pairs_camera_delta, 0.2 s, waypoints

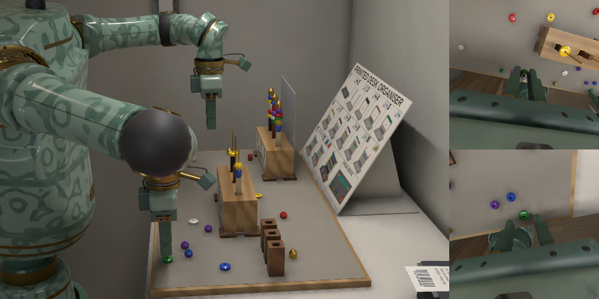R -111 178 1149, 2 94 34, 9 34 -94, 36. L -31 -63 1419, 2 94 35, 8 35 -93, 15. Camera 1412, -1 -94 -34

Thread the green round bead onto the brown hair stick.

R: position x=+1 y=-1 z=+0 rotation rx=-0.1 ry=+0.0 rz=+0.0 | L: position x=+18 y=-6 z=-49 rotation rx=-0.3 ry=+0.1 rz=-0.1 grip=-15
